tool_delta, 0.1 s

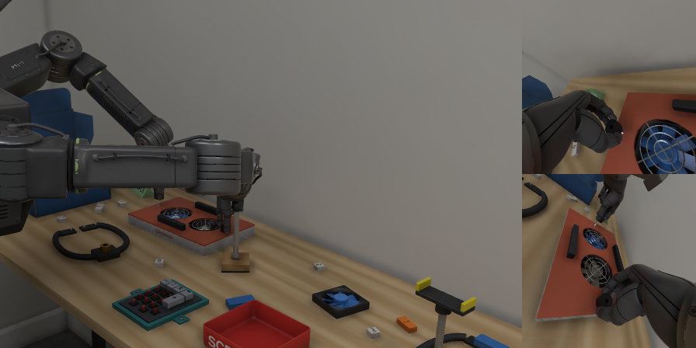R -66 585 1386, 1 100 -1, -25 2 97, 18, tips 14 23 105, 20 54 105, 4 54 105, -8 35 48, -18 34 43. L -244 566 1542, 0 100 0, 20 0 -98, 19, tips 14 -23 104, 20 -54 105, 6 -55 105, -9 -36 47, -18 -35 43. Base. Camera 629, 1 31 95, 100 -3 0

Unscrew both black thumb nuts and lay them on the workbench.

R501500500498500466485t499515496i499493498m500493497r500500500l500501500 L500499500500500500485t502486496i499507498m499506497r500500500l500500500 B500500500
